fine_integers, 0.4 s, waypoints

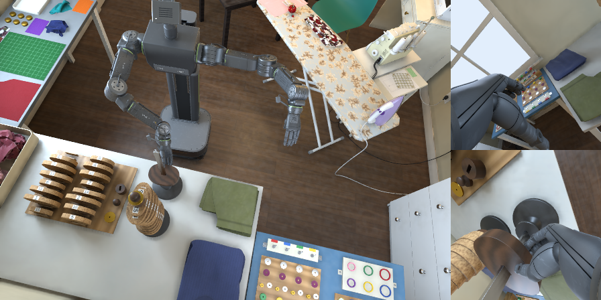R 653 67 183, 96 27 -2, 0 -6 -100, 16, tips 12 24 104, 17 54 105, 3 53 105, -11 53 102, -23 49 92. L 504 629 450, 21 1 -98, -98 -5 -21, 81, tips 13 10 103, 18 -89 104, 3 -90 105, -11 -90 102, -24 -88 86. Base. Camera 1153 345 1569, -43 2 -90, -14 99 8
65254,6701,18320,-13757,9851,-10414,1613,1203,2447,10443,1727,5351,10500,263,5289,10516,-1085,5272,10228,-2339,4889,9187,50411,62883,44975,-21574,20586,-2218,8060,1265,1034,10330,1774,-8904,10425,333,-8954,10524,-1054,-9010,10210,-2367,-8788,8574,0,0,0

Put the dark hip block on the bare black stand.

65176,6663,10499,-13760,9829,-10408,123,1114,5297,9232,1675,3873,9933,378,4221,10053,-993,4788,10056,-2334,4885,9189,50364,62896,44997,-21576,20585,-2235,8060,1265,1034,10330,1774,-8904,10425,333,-8954,10524,-1054,-9010,10210,-2367,-8788,8574,-10,-19,-2
